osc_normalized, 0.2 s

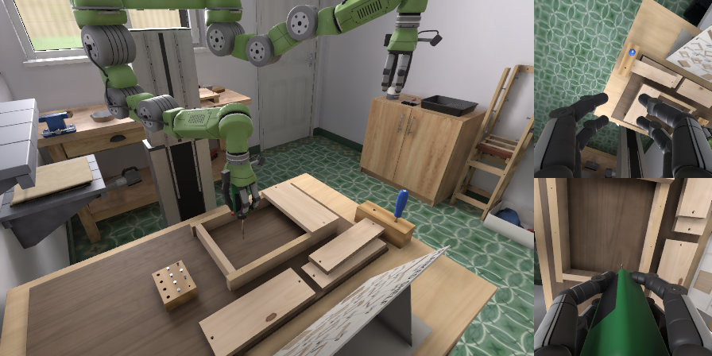R 547 -21 221, 1 -1 -100, 98 18 0, 19, tips 20 -17 144, 18 18 146, -18 17 145, -18 -17 145. L 634 469 513, 0 0 -100, 42 -91 0, 42, tips 18 29 147, 18 -29 147, -18 -29 146, -18 28 146. Base. Camera 1118 -311 700, -71 48 -52, 56 83 -1

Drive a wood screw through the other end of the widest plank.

[-0.062, -0.238, -0.029, 0.006, -0.018, 0.020, 0.94, 0.000, 0.000, 0.000, 0.000, 0.000, 0.000, 0.000, 0.000, 0.000, 0.000, 0.000, 0.000, -0.005, -0.012, 0.009, 0.000, 0.000, 0.000, 0.34, 0.000, 0.000, 0.000, 0.000, 0.000, 0.000, 0.000, 0.000, 0.000, 0.000, 0.000, 0.000, 0.001, 0.002, 0.000]
